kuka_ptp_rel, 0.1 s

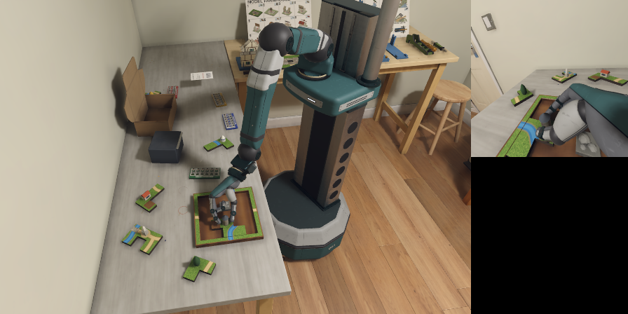R joints -22 61 103 -41 63, 645 271 36, 29 69 -66, 91 -41 -3, 15, tips 15 25 125, 15 67 126, 7 44 67. Torso joints 682. Base. Camera 923 820 863, -38 -64 -67, -85 53 -3

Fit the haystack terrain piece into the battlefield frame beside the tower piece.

PTP_REL {A1 -0.02, A2 -0.46, A3 0.30, A4 0.15, A5 0.01}
GRIP(14.6)
